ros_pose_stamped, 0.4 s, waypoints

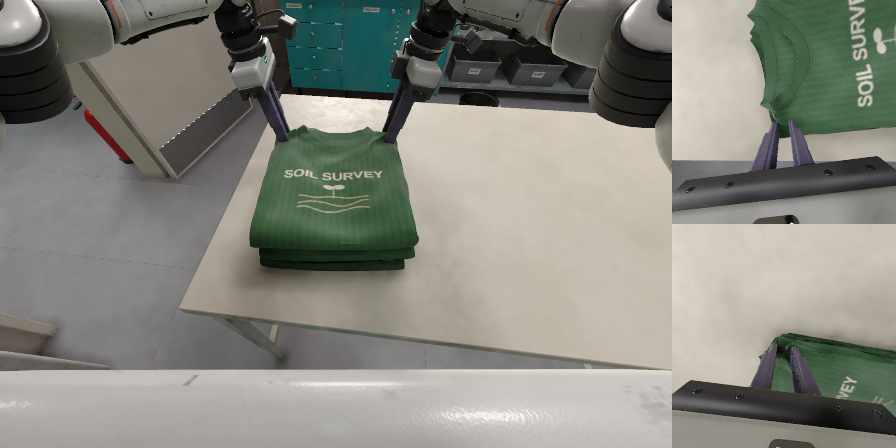R 643 -126 881, 1 18 -98, -100 -1 -1, 25. L 647 124 881, 4 -18 -98, -100 0 -4, 19. Base. Head 0 55. Camera 142 0 1224, 58 0 -82, 0 -100 0
right_pose: {position: {x: 0.6426, y: -0.1260, z: 0.8815}, orientation: {x: -0.707, y: 0.702, z: 0.059, w: 0.066}}
right_gripper: {position: 0.0252}
left_pose: {position: {x: 0.6467, y: 0.1241, z: 0.8813}, orientation: {x: 0.703, y: -0.705, z: 0.076, w: 0.050}}
left_gripper: {position: 0.0192}
base: {forward: 0.0000, left: 0.0000, turn_left: 0.000}
head: {pan: -0.001, tilt: 0.958}

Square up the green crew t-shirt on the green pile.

right_pose: {position: {x: 0.6402, y: -0.1261, z: 0.8809}, orientation: {x: -0.707, y: 0.702, z: 0.058, w: 0.067}}
right_gripper: {position: 0.0229}
left_pose: {position: {x: 0.6446, y: 0.1240, z: 0.8805}, orientation: {x: 0.703, y: -0.706, z: 0.076, w: 0.050}}
left_gripper: {position: 0.0132}
base: {forward: 0.0001, left: 0.0000, turn_left: 0.000}
